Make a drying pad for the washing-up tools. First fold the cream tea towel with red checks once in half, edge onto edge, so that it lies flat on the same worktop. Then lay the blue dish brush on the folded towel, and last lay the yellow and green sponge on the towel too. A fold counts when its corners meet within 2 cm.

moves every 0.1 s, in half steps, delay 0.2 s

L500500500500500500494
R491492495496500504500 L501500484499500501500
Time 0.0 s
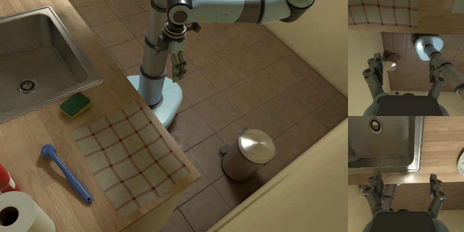C556 R379677512500600500441500581104e440647557 L521670410501600500441500581104e599601421

R477482484492500512500 L502500459497500503486
R465474476487500518500 L503500430496500502500
R463472472487500521500 L502500408495500503487
R472478480489500515500 L503500398493500505500
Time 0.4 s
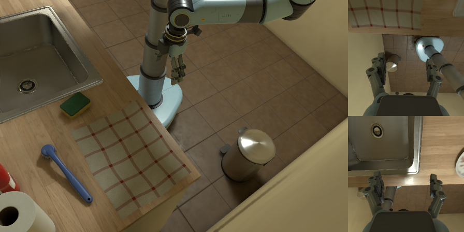C556 R376675510494600496441500581104e440646557 L521670404500600499441501581089e598598420

R487488491 L503500395490502505486
L503500395490502505500
R500500500 L501500394490500505487
L501500394490500505500
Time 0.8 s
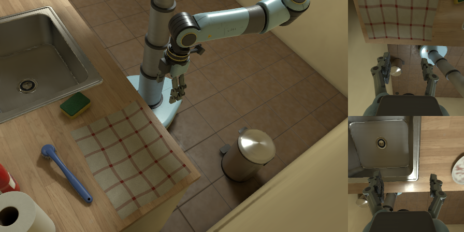C556 R371672507486599490441500581104e439646556 L522670383497600495442502581070e596604420

L501500394490500505487
L503500395490500505500
L503498395490500505487
L501498394490500505500
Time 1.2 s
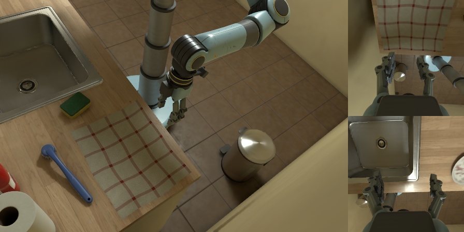C556 R371672507486599490441500581104e439646556 L522670361493599490442504581051e587614420

L501498394490500505487
L501500394489500503500
L501498394489500503490
L501498404490500502500
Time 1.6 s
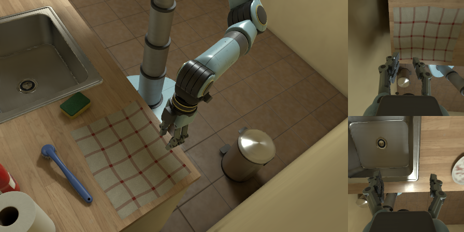C556 R371672507486599490441500581104e439646556 L523670339489598485442505581032e572619417

L501498418492500500500
L500498446
L499496477494500500500
hold
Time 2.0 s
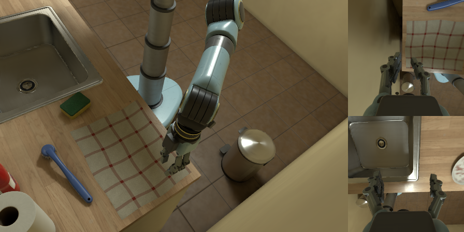C556 R371672507486599490441500581104e439646556 L523670321487597481442508581026e552612410

L503498500
hold
hold
R499502501
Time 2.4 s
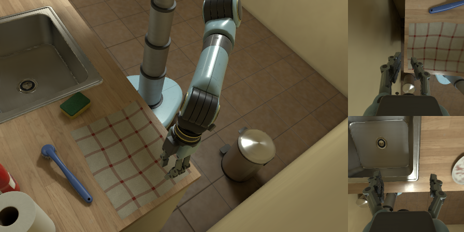C556 R372672507486599490441500581104e439646556 L523670320487597480442509581026e549610409

R501508501e503508500 L500506500e497506500
R501518501e503520500 L501518501e497518500
R501532501e501534499 L499532501e499532499
R500544500e501542501 L500544500e497540500
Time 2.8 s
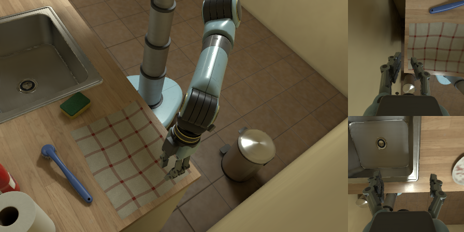C556 R371672507486599490441500581104e439646556 L523671320487597479442509581026e549610409

R500554500e504546501 L500554500e494542500
R500548500e503544500 L501548501e497542500
R501542501e503544500 L500542503e499542499
R500536500e500542500 L501536501e500542500
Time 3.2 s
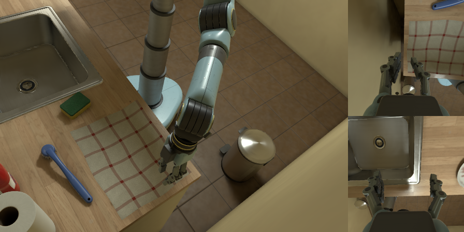C556 R371683507487599490441500581104e439654557 L523681320487597480442509581026e549617409

R500538500e500542500 L500538500e500542500
R500540500e500544500 L500540500e500542500
R501542501e501544501 L499542501e499542499
R500540503e500542500 L500540503e500542500
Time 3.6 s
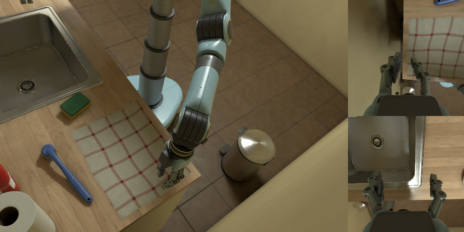C556 R371691507486599490441500581104e439663557 L523689319487597479442509581026e549626409

R499538501e500542500 L501538501e500540500
R500538500e500542500 L501538501e500540500
R500538500e501542499 L500538500e500540500
R501540501e501542499 L500540500e500542500
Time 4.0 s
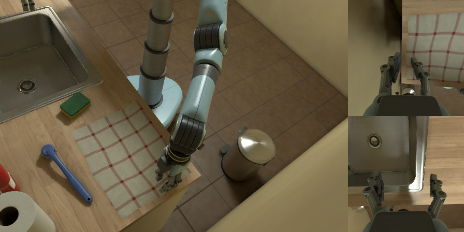C556 R371700507486599490441500581104e439671557 L523698320487597480442509581026e549635409

R501540501e500544500 L501538501e501542499
R501538501e500542500 L501536501e501542499
R500530500e497540497 L501530501e504540498
R500520500e497532497 L500520500e504534498
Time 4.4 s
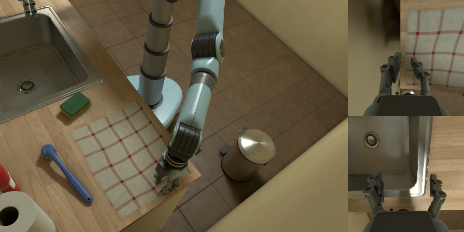C556 R371707507486599490441500581104e439680557 L523706320487597480442509581026e549644409

L500508500500500500500
hold
hold
hold
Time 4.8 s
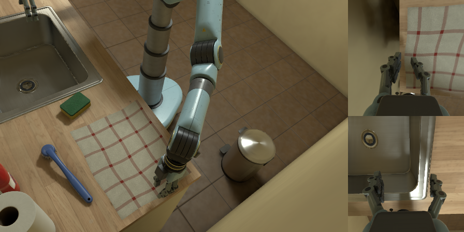C556 R371712507486599490441500581104e439686556 L523710319487597480442509581026e550651409

hold
L501522501
L503544503500498500500
L502552504
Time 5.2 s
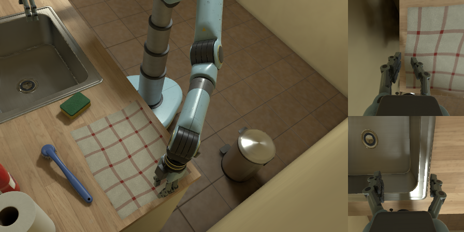C556 R371712507486599490441500581104e439686556 L523710319487597480442509581026e549650409

L501546501500498500500
L501538501
L500528500
L500516500
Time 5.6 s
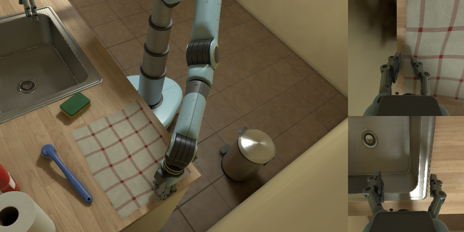C556 R371712507486599490441500581104e439686556 L524721320487597480441509580026e546650409

L500506500
hold
hold
L500506503497500497494
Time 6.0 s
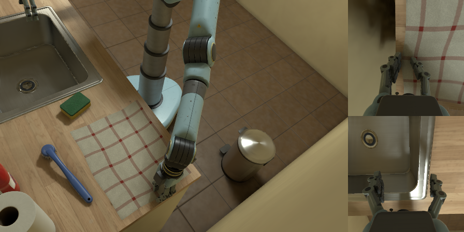C556 R371712507486599490441500581104e439686556 L524723320487597480441509580025e543647408

R500498500 L497506506496500496487
L496506507496500496500
L495506509496500496493
L495504509493500493500
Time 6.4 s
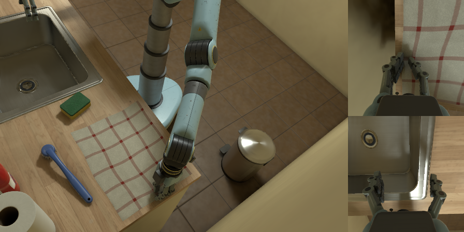C556 R371712507487599490441500581104e439686556 L523723320488597478441511580014e545652409

R500500500 L496504510493500493500
L498504509496500496495
hold
L499504504500500500500
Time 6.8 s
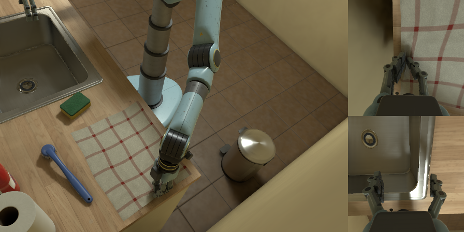C556 R371712507486599490441500581104e439686556 L522723322493596473442518579004e550658412

L497502503
L496492507496500496500
L491478513490500493500
L487474521481500485500
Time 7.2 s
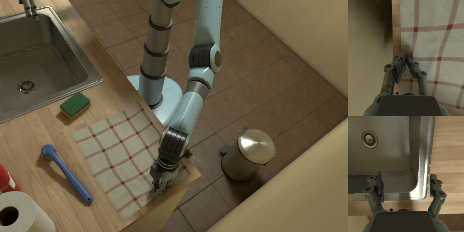C556 R371712507486599490441500581104e439686556 L522723322493596472442519579002e551659413

L487480523475500480500
L486488522474500482500
L488490516478500486500
L493494510487500491500
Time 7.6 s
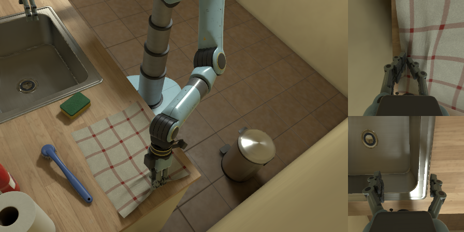C556 R371712507486599490441500581104e439686556 L520718326503591458445536575002e557666418

L497496503
hold
hold
hold
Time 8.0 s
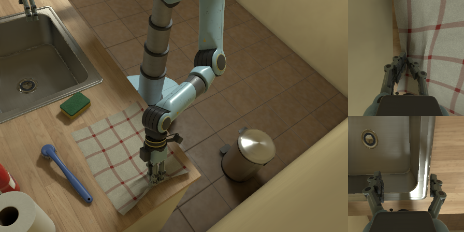C556 R371712507486599490441500581104e439686556 L518717327508587451447545572002e559670421

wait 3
L493496510493500493500
L484492523484500488500
L476490535478500483500
L471488541476498481500
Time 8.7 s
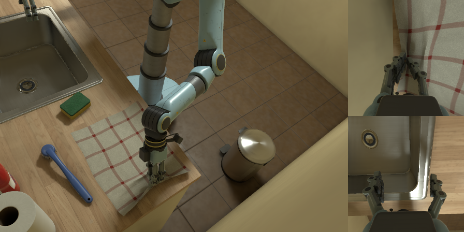C556 R371712507486599490441500581104e439686556 L518717328509586450448547571002e559670421

L462490552481498485500
L454492563487500491500
L451492569491500495500
L450496571
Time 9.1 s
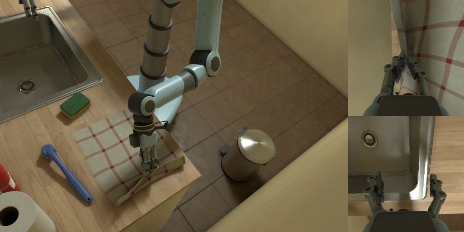C556 R371712507486599490441500581104e439686556 L512715337519576437454563562002e556679429

L447498571
L446500572
L447500571
L447500571
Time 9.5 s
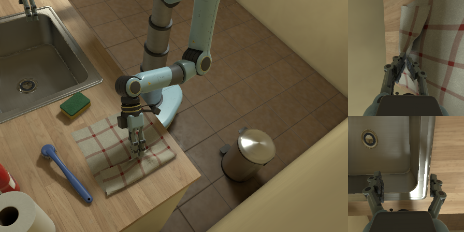C556 R371712507486599490441500581104e439686556 L502714349520573434455567560002e550686438

L447502571504500501500
L446502572507500504500
L447504571512500508500
L448508569516500512500
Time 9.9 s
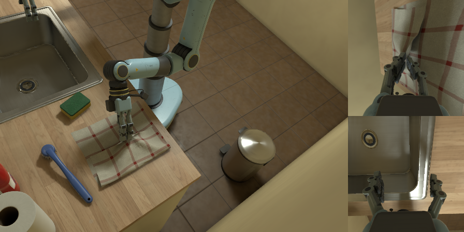C556 R371712507486599490441500581104e439686556 L490714366520573435455566561002e540692449

L452514565519500515500
L459520557522500517500
L464522549522500517500
L471520538521500516500
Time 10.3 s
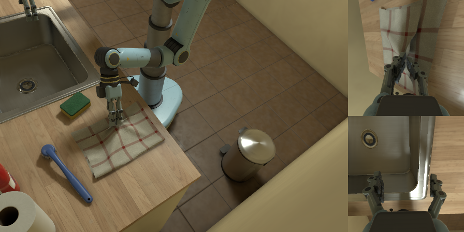C556 R371712507486599490441500581104e439686556 L480716379515580442451557566002e532694457

L481510524513500509500
hold
hold
L503500500
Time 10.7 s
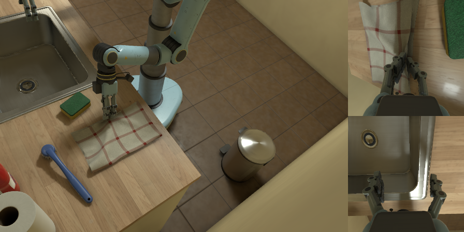C556 R371712507486599490441500581104e439686556 L473720389506589454446541573002e531694459

L501500501501500501511
L500502503507500507500
L495504506515500511517
L489504515521500516500
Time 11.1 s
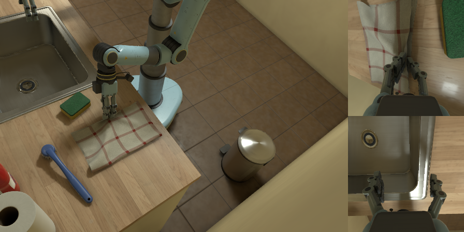C556 R371712507486599490441500581104e439686556 L473720389505589456445540574006e531694458

L483498522524502519500
L482484526526502518500
L484468523525500517506
L491452513519500515500
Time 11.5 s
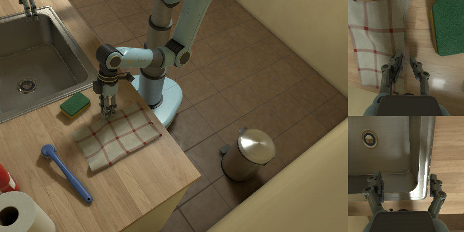C556 R371712507486599490441500581104e439686556 L470720392495595469442522578020e534693454

L500446503513500509500
L503462497
hold
L500498500
